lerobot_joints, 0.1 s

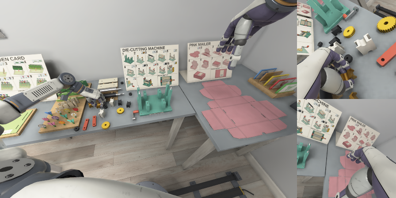R joints 123 42 -80 109 -90 98 -113, 481 -137 405, 0 0 -100, 100 0 0, 96, tips 15 -12 123, 21 106 124, 4 106 125, -13 107 122, -28 104 102. L joints 41 76 -49 85 116 -68 -74, 482 440 16, 0 1 -100, -35 94 1, 18, tips 15 -31 125, 21 -63 126, 4 -64 125, -13 -60 122, -28 -61 109. Torso joints 628. Base. Camera 128 18 540, 67 16 -72, 23 -97 0
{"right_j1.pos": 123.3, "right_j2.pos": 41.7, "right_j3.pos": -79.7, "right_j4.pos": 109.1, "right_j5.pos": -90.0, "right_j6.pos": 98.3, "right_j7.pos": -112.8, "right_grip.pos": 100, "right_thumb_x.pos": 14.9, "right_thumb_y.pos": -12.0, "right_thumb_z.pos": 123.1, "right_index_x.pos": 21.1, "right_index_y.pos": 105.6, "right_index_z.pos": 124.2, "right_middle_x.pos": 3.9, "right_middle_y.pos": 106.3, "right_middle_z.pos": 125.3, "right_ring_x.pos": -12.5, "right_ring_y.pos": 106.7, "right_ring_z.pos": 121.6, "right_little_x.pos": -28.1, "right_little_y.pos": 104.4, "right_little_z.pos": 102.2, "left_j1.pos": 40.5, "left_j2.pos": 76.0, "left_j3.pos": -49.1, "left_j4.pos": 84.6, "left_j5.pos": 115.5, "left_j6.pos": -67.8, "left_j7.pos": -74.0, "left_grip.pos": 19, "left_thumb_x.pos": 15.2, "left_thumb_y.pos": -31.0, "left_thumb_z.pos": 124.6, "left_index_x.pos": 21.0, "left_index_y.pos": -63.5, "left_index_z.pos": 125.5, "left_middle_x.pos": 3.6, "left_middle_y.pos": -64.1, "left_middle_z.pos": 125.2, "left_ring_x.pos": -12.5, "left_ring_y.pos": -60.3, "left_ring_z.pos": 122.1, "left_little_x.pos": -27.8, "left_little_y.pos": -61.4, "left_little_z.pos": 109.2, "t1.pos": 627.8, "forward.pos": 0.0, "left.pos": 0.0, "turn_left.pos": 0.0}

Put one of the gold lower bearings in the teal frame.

{"right_j1.pos": 123.3, "right_j2.pos": 41.7, "right_j3.pos": -79.7, "right_j4.pos": 109.1, "right_j5.pos": -90.0, "right_j6.pos": 98.3, "right_j7.pos": -112.8, "right_grip.pos": 100, "right_thumb_x.pos": 14.9, "right_thumb_y.pos": -12.0, "right_thumb_z.pos": 123.1, "right_index_x.pos": 21.1, "right_index_y.pos": 105.6, "right_index_z.pos": 124.3, "right_middle_x.pos": 3.9, "right_middle_y.pos": 106.3, "right_middle_z.pos": 125.3, "right_ring_x.pos": -12.6, "right_ring_y.pos": 106.7, "right_ring_z.pos": 121.6, "right_little_x.pos": -28.1, "right_little_y.pos": 104.3, "right_little_z.pos": 102.2, "left_j1.pos": 40.5, "left_j2.pos": 76.0, "left_j3.pos": -49.1, "left_j4.pos": 84.6, "left_j5.pos": 115.5, "left_j6.pos": -67.8, "left_j7.pos": -74.0, "left_grip.pos": 2, "left_thumb_x.pos": 16.2, "left_thumb_y.pos": -49.0, "left_thumb_z.pos": 118.6, "left_index_x.pos": 21.0, "left_index_y.pos": -54.5, "left_index_z.pos": 122.5, "left_middle_x.pos": 3.8, "left_middle_y.pos": -60.7, "left_middle_z.pos": 123.5, "left_ring_x.pos": -12.5, "left_ring_y.pos": -57.3, "left_ring_z.pos": 121.1, "left_little_x.pos": -27.7, "left_little_y.pos": -60.6, "left_little_z.pos": 109.2, "t1.pos": 627.8, "forward.pos": 0.0, "left.pos": 0.0, "turn_left.pos": 0.0}
